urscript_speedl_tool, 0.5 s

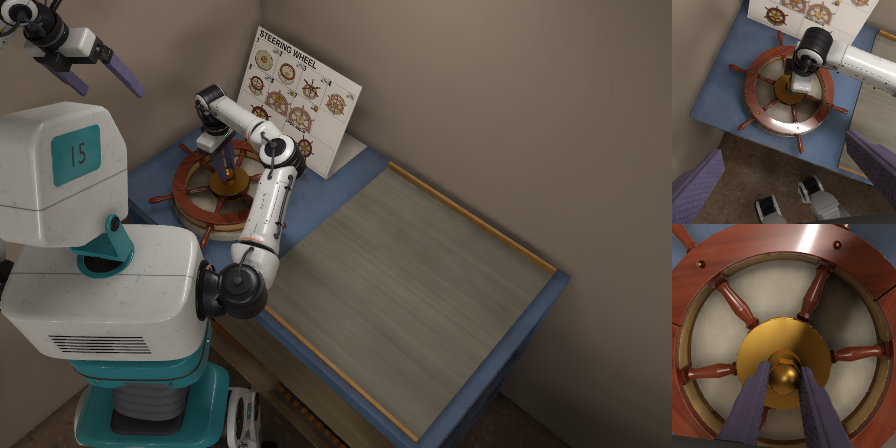R -301 1206 1094, 0 100 0, -48 0 -88, 30. L -462 782 935, 25 93 27, 95 -19 -25, 128. Base. Camera 1311, 0 80 60, 100 0 0

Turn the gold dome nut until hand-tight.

speedl(in_tool([0.000, 0.000, 0.000, -0.01, -0.01, 0.00]), a=5) # right
rq_move(171) # right
speedl(in_tool([0.000, 0.000, 0.000, 0.00, 0.00, 0.00]), a=5) # left
rq_move(0) # left
set_base([0.000, 0.000, 0.000])
